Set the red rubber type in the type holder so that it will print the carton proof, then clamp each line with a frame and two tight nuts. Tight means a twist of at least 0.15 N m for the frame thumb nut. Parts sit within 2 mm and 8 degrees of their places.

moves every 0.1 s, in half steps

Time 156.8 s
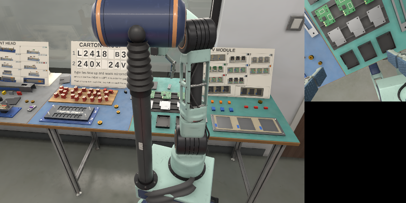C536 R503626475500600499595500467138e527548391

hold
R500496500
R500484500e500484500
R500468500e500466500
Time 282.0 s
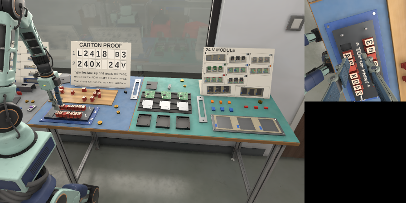C536 R368668477500600500513500599031e384529422

R554506573
R559504579
R561504582
R561504582
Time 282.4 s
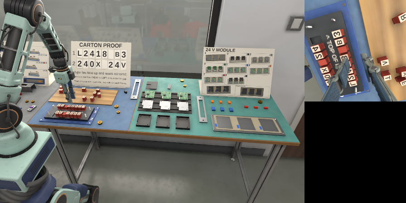C536 R380669494499600500513501599031e392537431

R559504579
R554504573
R538504553
R524502533
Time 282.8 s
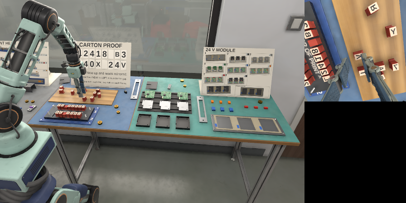C536 R391670508499600499513501599031e399545439

R510500515
hold
R500500500
hold
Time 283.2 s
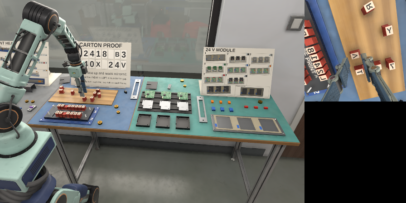C536 R392670509500600500513500599031e399546440

hold
R500506500
R498516500
R498528500
R500534500
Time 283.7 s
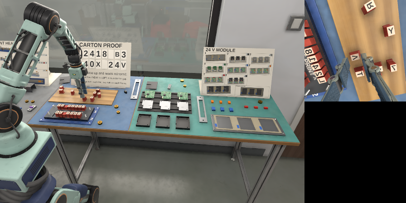C536 R391673509500600500513500599031e400547441

R500528500
R500518500500500500482
R500508500
hold
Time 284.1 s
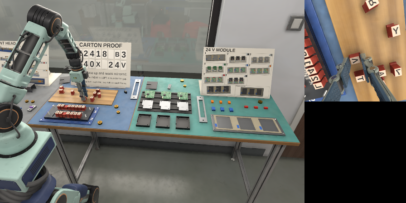C536 R391677509500600500513500599022e400549443

hold
hold
hold
R500496500
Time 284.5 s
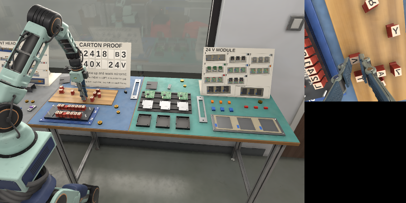C536 R391677509500600500513500599020e400549443

R500478500500500500490
R498458500e500482480
R498448498500504500500e499478476
R498454496500508500500
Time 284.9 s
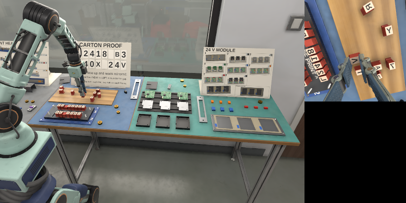C536 R391668509500600501515499599020e400546439

R489474489500526502500
R480492484502546504500
R475500475505564505500
R469500468506576503500
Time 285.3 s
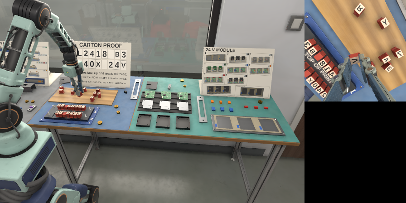C536 R387667504498600504551498586020e395541435

R468498466506582503500
R468498468508582503500
R468500466508582503500
R468500466506584501500
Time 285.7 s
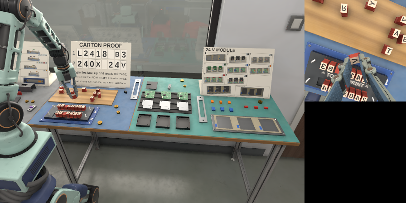C536 R380666498500600509588495547020e384533430

R468500468506584499500
R468500468506582497500
R468500466506582497500
R468500466504584496500
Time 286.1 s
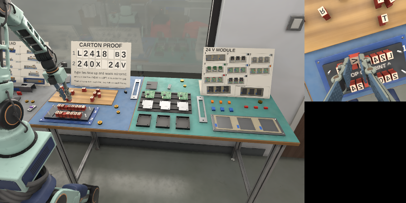C536 R373666490510599511597492478020e369529426

R468500466504584496500
R466500466503584494500
R468500464503584492500
R468500466501584492500
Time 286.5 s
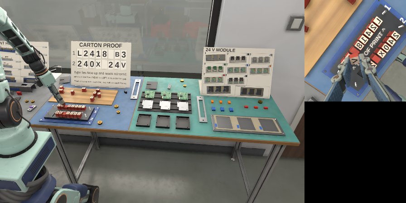C536 R366666482521598504564490424020e357528425

R468500464501586494500
R468502464499584494500
R468502466499580494500
R471502470496574496500
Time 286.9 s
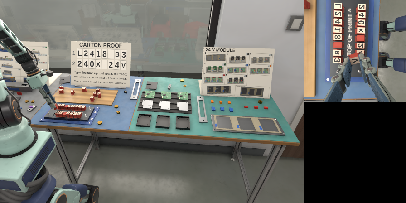C536 R359666475524597491515487402020e349530426

R480510478498554496500e490512517
R487518486498532498500
R495512493498514500500
R498504500
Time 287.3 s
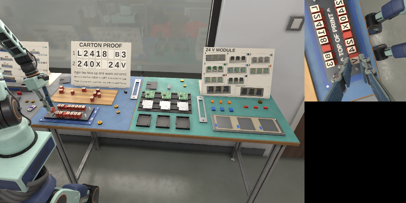C536 R356669472523596483486486402020e347532429

hold
R500500502502500500500
hold
hold
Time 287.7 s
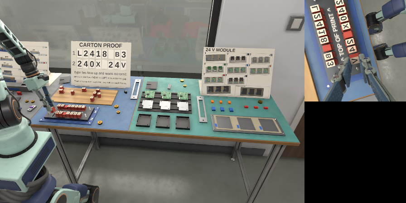C536 R356669472522596484486487402020e347532429

R500516500
R500530500
R500528500
R500518500500502500500
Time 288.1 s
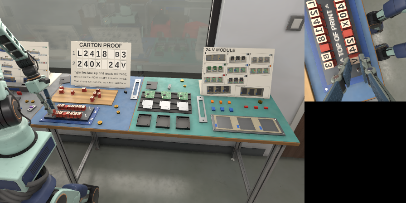C536 R356674472523596483486486402020e346535432

R500510502
R497506506
R495502505502500504500
R496502504505500509500
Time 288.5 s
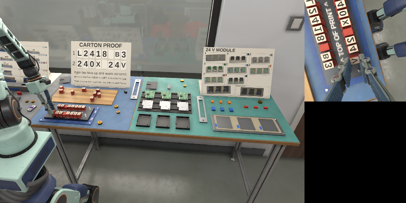C536 R356675473522596483485486402020e346535434

R500502502512498518500
R502504498519498524500
R504506496521500527500
R507506495519500524500
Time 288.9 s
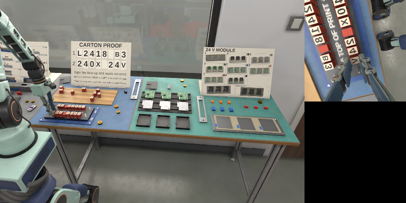C536 R358676472504600497487498401020e355531429

R504504496511500513500
hold
hold
R500502500500500500510
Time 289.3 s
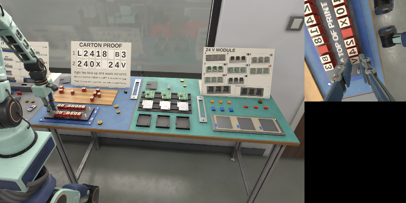C536 R358676471501600500487500401020e359530427

hold
hold
hold
R500496500
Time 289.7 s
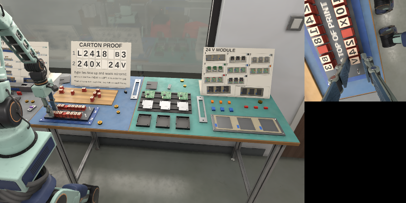C536 R358676471500600500487500401030e359530427

R500476500
R500452500
R500420500
R500400500
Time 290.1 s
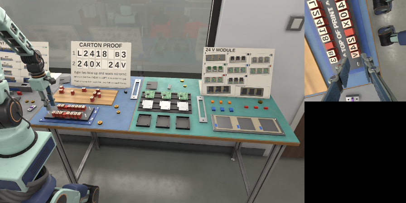C536 R358663471500600500487500401030e360525418

R500412498
R500438500
R500470500
hold
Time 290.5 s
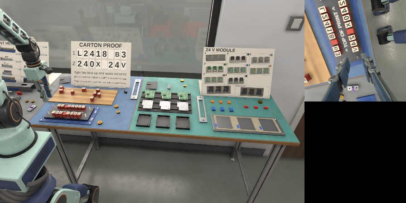C536 R358651471500600500487500401030e362522406

R500500500
hold
hold
B500498500
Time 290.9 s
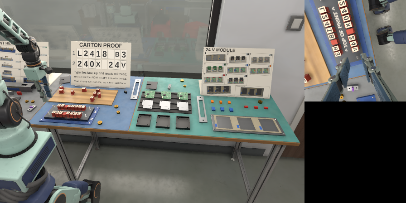C536 R358651471500600500487500401030e362522406

B500495500
B500491500
B500488500
B500484500
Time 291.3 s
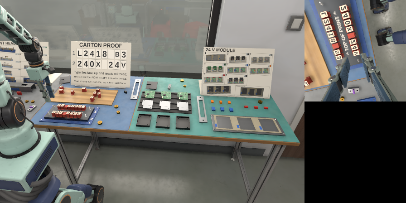C536 R362651471500600500487500401030e365522406

B500481500
B499477500
B499475500
B500472500
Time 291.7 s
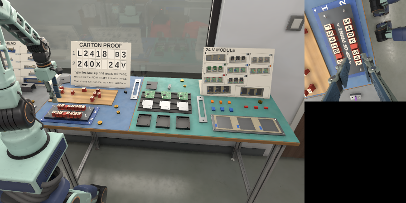C536 R372651469500600500487500401030e375522405

B500470500
B500468500
B499466500
B499464500
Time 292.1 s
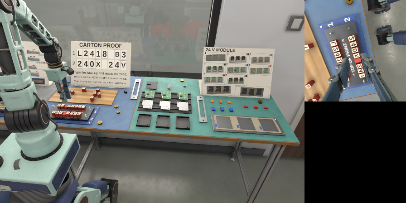C536 R386651467500600500487500401030e388522403

B499463500
B500462500
B500462500
B500462500
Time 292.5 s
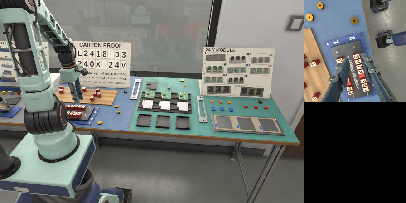C536 R403651465500600500487500401030e405522400

B499462500
B499461500
B499463499
B500464499
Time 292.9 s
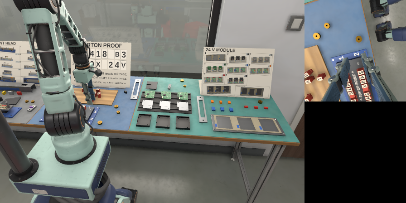C536 R419651463500600500487500401030e421522398

B500465500
B500468500
B499470500
B499472500
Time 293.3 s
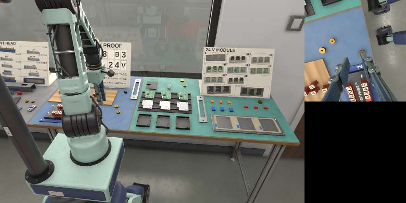C536 R433651461500600500487500401030e436522396

B500474500
B500477500
B500480500
B500484500
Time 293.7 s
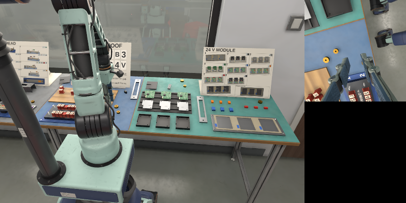C536 R443651460500600500487500401030e446522395

B500487500
B500491500
B500495500
hold
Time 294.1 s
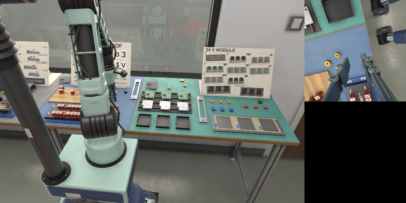C536 R446651459500600500487500401030e450522394

hold
hold
hold
R518500504500506500525
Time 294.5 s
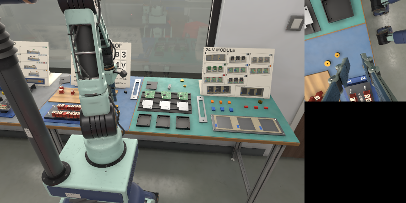C536 R446651459500600500486500401030e450522394

R539500509500514500500
R571500514500526500500
R598500520500536500500
R618500526500542500500
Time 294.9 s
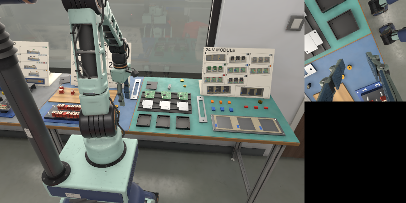C536 R464651463500600500465500406055e452523397

R624500527500544500500
R626500525500546500500
R626500525500546498500
R624500527500546498500
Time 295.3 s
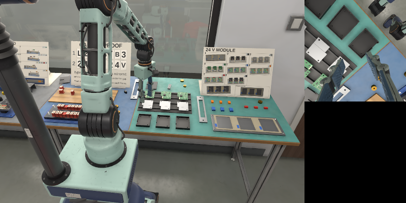C536 R491651468499600499435499424055e458526407

R624500527500546498500
R626500525500546498500
R624500525502544498500
R624500527502544498500
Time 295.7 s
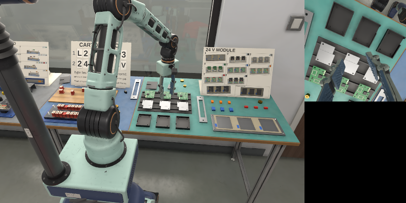C536 R519651474499600500413499450055e467533418

R624500527500546498500
R624502527500546498500
R624502527502546498500
R626500525502546498500
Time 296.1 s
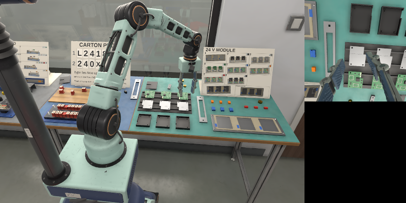C536 R546652480499600499401499484055e480544430

R622502526502544498500
R606512523502538498500
R586526518500530498500
R553550512500518498500
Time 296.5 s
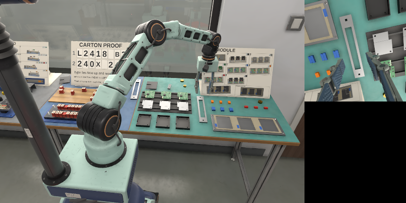C536 R567656484499600499401499510055e496561437

R523566507502508498500
R505556505
R502538500
R500518500500500498500
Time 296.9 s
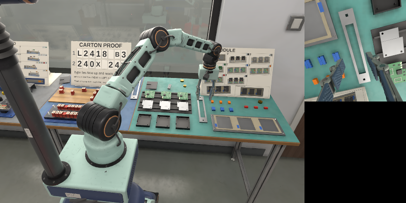C536 R569666485499600500401499512055e499568439

hold
R498500502
hold
hold
hold
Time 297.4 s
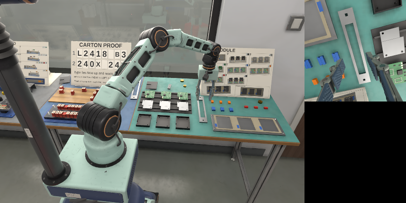C536 R569667485500600500401500512055e499568440

R495506489
R492518479
R492534481
R495548489
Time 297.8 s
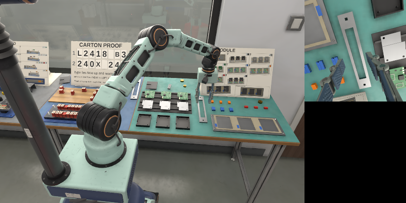C536 R568671482500600500401500512055e498567439

R498554496
R500552498
R500538500
R500524500500500500476
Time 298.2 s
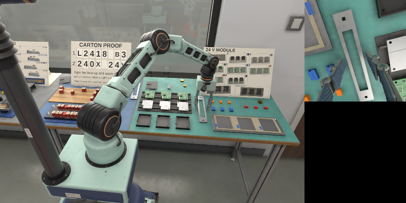C536 R567681481500600500401500512055e500571441

R500510500
hold
hold
hold
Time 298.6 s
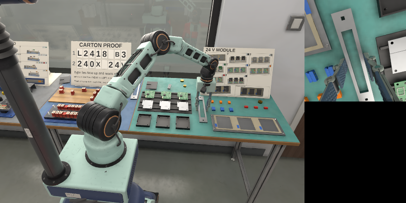C536 R567683481500600500401500512042e500572441

hold
R500496500
R500480500
R500460500
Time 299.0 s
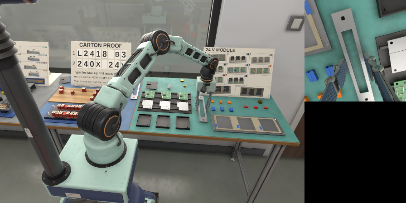C536 R567681481500600500401500512041e500571441

R500428500
R498402500
R490392499500498500500
R478400499500494500500
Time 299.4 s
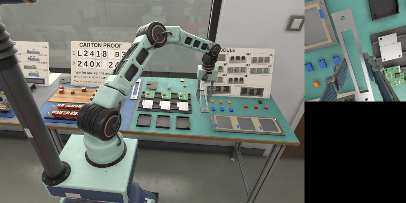C536 R567662481500600500401500512041e496562438

R448428500500486500500
R417460502500480502500
R393482504500474502500
R379494502498470500500e433440472
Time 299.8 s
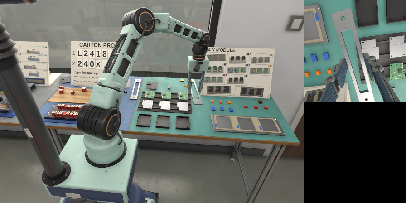C536 R550651481500600501400500497041e483549433

R375500501498470500500e435446470
R373500503500468502500
R375498503500468502500
R375498501498470502500
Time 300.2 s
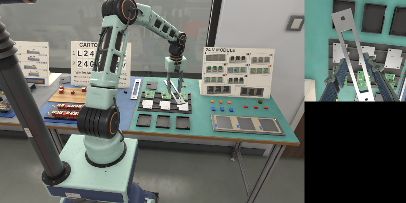C536 R526652482501600501403501476041e469538426

R375500501498470502500
R375500501500468502500
R375498501500470502500
R375498503500470500500
